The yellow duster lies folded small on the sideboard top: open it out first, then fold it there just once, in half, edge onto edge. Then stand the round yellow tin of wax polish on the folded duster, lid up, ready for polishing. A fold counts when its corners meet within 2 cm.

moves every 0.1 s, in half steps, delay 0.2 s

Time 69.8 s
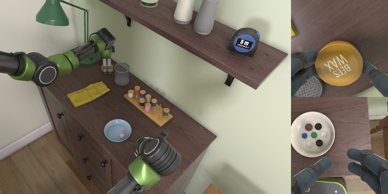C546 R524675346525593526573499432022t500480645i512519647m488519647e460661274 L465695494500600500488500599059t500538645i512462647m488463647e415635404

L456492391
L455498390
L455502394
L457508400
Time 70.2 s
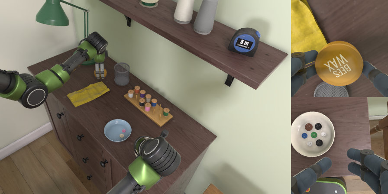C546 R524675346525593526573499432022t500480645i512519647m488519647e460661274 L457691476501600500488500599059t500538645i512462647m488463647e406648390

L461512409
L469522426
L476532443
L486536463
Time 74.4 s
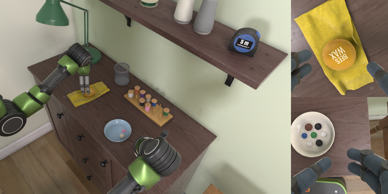C546 R524675346525593526573499432022t500480645i512519647m488519647e460661274 L444687450501600500488500599080t500549646i512452647m488452647e393659370

L404468473
L410478474
L422488478
L435494483
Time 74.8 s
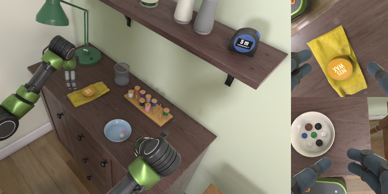C546 R524675346525593526573499432022t500480645i512519647m488519647e460661274 L429679446501600500488500599080t500549646i512452647m488452647e386661365

L460496489501500502500
L481498494
hold
hold
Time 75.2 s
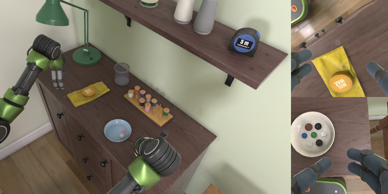C546 R524675346525593526573499432022t500480645i512519647m488519647e460661274 L418678443501600500488500599080t500549646i512452647m488452647e381662359

hold
hold
hold
hold
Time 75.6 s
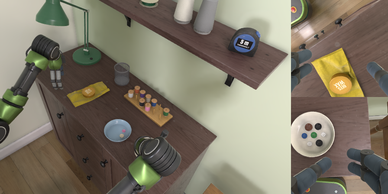C546 R524675346525593526573499432022t500480645i512519647m488519647e460661274 L417678443500600500488500599080t500549646i512452647m488452647e381662359

hold
hold
hold
hold
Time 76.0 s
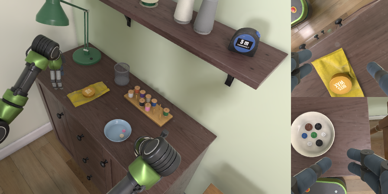C546 R524675346525593526573499432022t500480645i512519647m488519647e460661274 L417678443500600500488500599080t500549646i512452647m488452647e381662359

done
